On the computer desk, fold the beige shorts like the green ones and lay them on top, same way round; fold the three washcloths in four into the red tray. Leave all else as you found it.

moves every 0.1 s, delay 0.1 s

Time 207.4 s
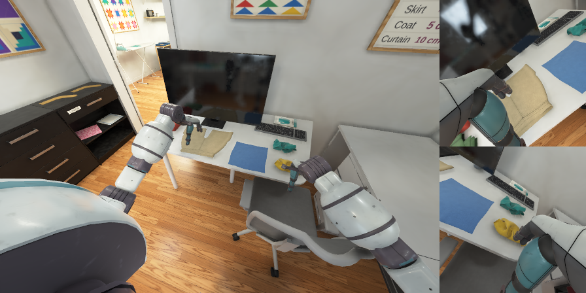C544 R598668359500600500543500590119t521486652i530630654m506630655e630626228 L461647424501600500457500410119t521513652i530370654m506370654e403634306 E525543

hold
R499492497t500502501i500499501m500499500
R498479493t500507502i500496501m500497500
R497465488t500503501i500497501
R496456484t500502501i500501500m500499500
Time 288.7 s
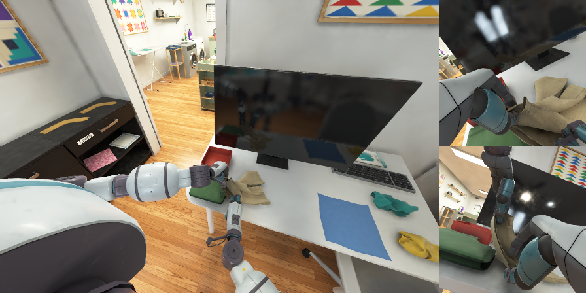C544 R517695338501567574531430564028t521534653i530582655m506582654e569664185 L507673361521597508469515406000t524447651i530426655m506430653e375613303 E525543

R508501525e503500521
R507500518e503500516
R504499510e502500509
Re500500503
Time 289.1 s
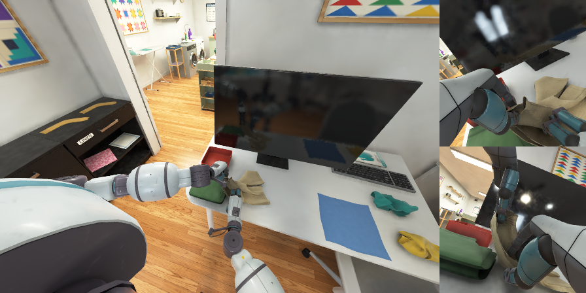C544 R519695347501567574530429563028t521534653i530582655m506582654e570664192 L507673361521597508469515406000t524447651i530426655m506430653e374613303 E525543

hold
hold
hold
hold
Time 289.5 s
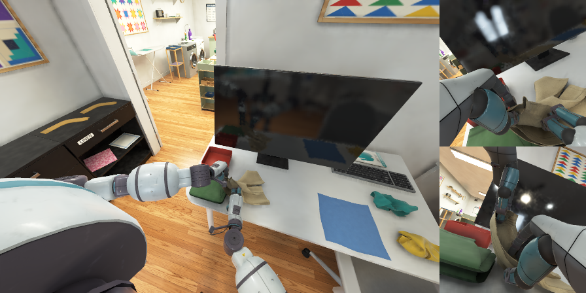C544 R519695347501567574530429564028t521534653i530582655m506582654e570664192 L507673361521597508469514406000t524447651i530426655m506430653e375613304 E525543

hold
R501501500t500503500i500497500m500497500
R501502501t501511497i500492498m500497499
R501503502t502524493i500484495m500493497
R501502502t503533487i500478492m500489496
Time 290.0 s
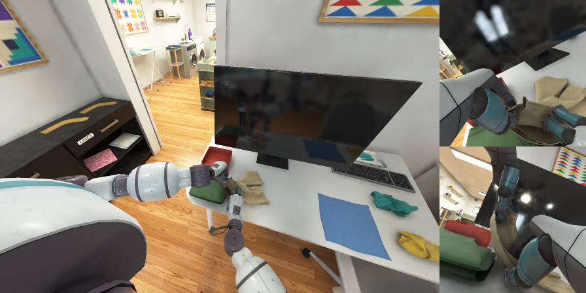C544 R520696348501567574530429564018t522540652i530577654m506579654e570664192 L507673361521597508469515406000t524447651i530426655m506430653e375613304 E525543

R501502502t503526490
hold
R500501501t503518492i499485494m500497499
Rt503519492i498483494m500496499
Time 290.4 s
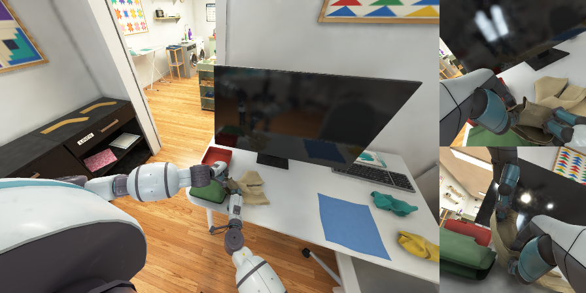C544 R520696348501567574530429564000t522553648i531572652m506570651e570664193 L507673361521597508469515406000t524447651i530426655m506430653e375613304 E525543

Rt503519492
Rt503520492i499481493m500495499
Rt504521491
Ri500480493m500494499
Rt503522490i499479492
Rm501494498
Rt503524490i499479492
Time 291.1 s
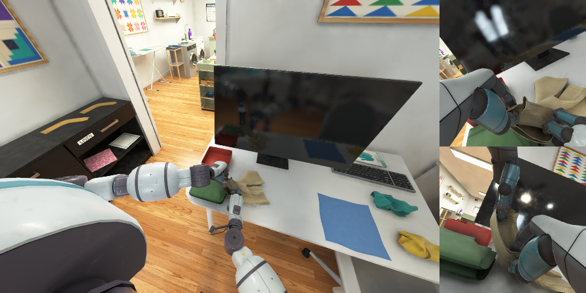C544 R520696348501567574530429564000t522553650i531571654m506568652e570664193 L507673361521597508469515406000t524447651i530426655m506430653e375613303 E525543

Rm501494497
Ri498479491
Rt503525488i497478490m500493497
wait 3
L500499500500501500500
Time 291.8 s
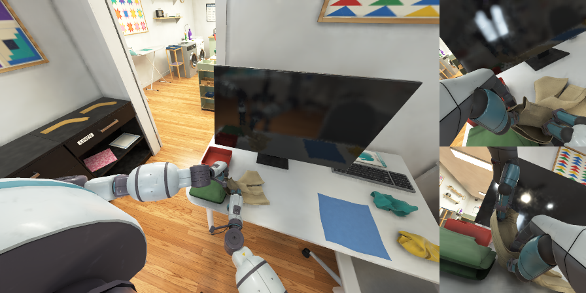C544 R520696348501567574530429564000t523553650i532571654m506567652e570664193 L507673361521597508469515406000t524447651i530426655m506430653e375613303 E525543

R501498499499500500500 L500497500501504501500
R503496499498499500500 L501495500501507503500
R505494499497498500500 L502492500502511504500
R507492499496497501500 L504490500503514505500
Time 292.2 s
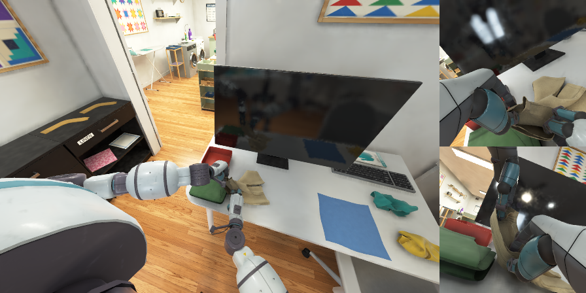C544 R521695348500569573529430566000t523553650i533571654m506567652e572664192 L507671361519598508460515410000t524447651i530426655m506430653e374610306 E525543

R508490498496497501500 L504488500503516505500
R508489497496496501500 L504486500503517506500
R508488497496496500500 L505486499503518506500
R510487497495496500500 L506486499503519506500
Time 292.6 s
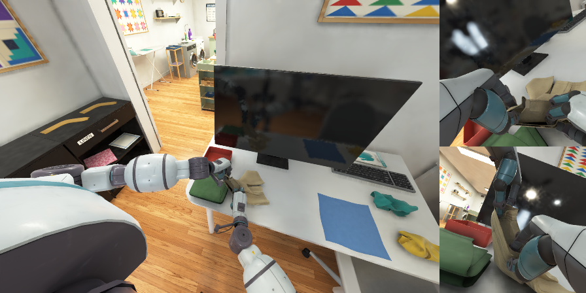C544 R524691347496573569526435571000t523553650i533571654m506567652e578662192 L509667361512599509439515422000t525447651i530426655m506431653e373604311 E525543

R511487497495496501500 L506486499503518506500
R511487497495496501500 L506485500504518506500
R511486497495496501500 L506485500503518506500
R512486496495497500500 L506484500503518505500
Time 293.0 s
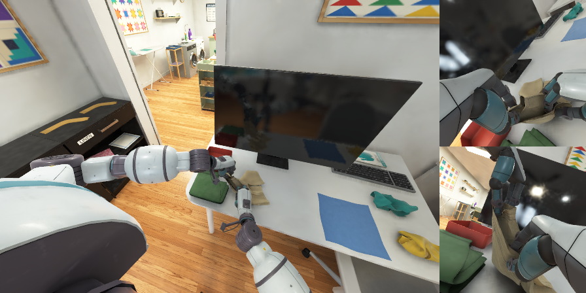C544 R528685346491577563523440576000t523553650i533571654m506567652e589659193 L511661361507599512420513441000t525447651i530426655m506432653e374598316 E525543

R513485496495498500500e530488508 L507484500503519505500e503480515
R513485496494498499500 L507484500503519504500
R516483497494499499500 L507483501502519503500
R516481498494499499500 L508485499501519503500t500474488i499524490
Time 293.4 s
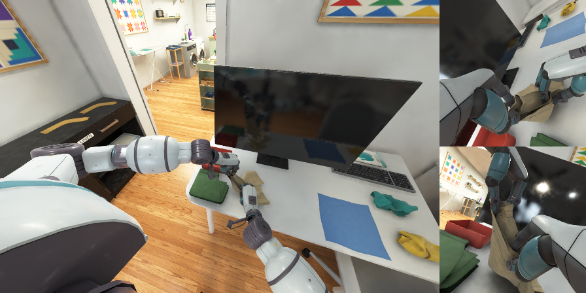C544 R533679344491581557521445581000t523553650i533571654m506567652e600654197 L514655361505599515407510464000t526446651i530426655m506437650e375591321 E525543

R516480497494499499500 L510485499502519503500
R517478498495499499500 L511484498502519503500
R518478498494499499500 L511484499502519503500
R519478498494499499500e527483512 L511485499501519503500i496525490m500502500
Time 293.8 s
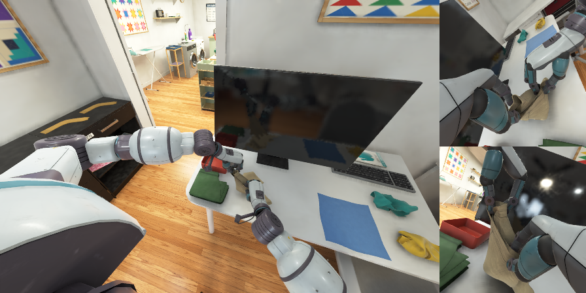C544 R540670343491586551519452585000t523553650i533571654m506567652e609649201 L518649360505598518401507490000t526445651i533426655m506438650e379587327 E525543

R519476499494500499500e527482513 L512484499501519503500
R519477499494500499500 L512484499502520503500
R520476499494499499500 L512483500502520503500t501474487m500503499
R520477499494499499500 L512484499502519504500i501527489
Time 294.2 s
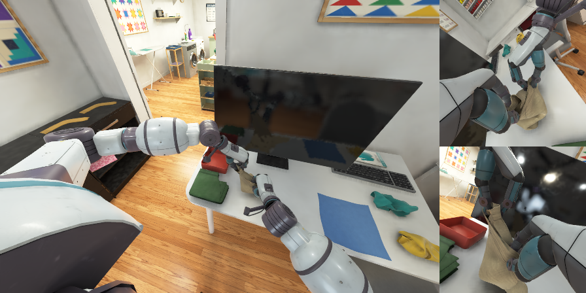C544 R547661342492590544518458589000t523553650i533571654m506567652e619641206 L524643359506598519402503517000t524445651i528425655m506438650e385584332 E525543

R521476500494500499500 L512484500502519504500
R520476501494500499500 L511484500502519504500
R520477501494500499500e520480513 L511484501503519504500
R519477502494501499500e519480514 L511484501504518504500
